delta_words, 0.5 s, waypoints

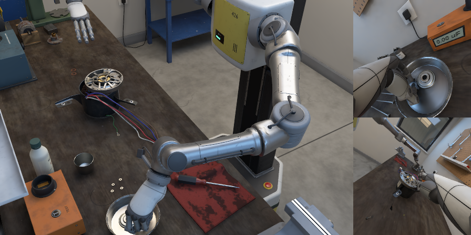R -367 751 1372, 7 97 -22, 33 -23 -92, 39, tips 30 105 101, 29 155 105, 5 165 111, -19 157 105. L -104 909 597, -5 100 -7, 52 9 85, 9, tips 17 -32 122, 18 -66 124, 7 -49 67, -11 -47 60. Camera 1810, 0 65 76, 100 0 0

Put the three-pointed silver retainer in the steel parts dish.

R right 0 tipaway 0 close 1t500500500i500499501m500500500r500500500 L right 0 open 2t500501500i500499500m500500500r500500500
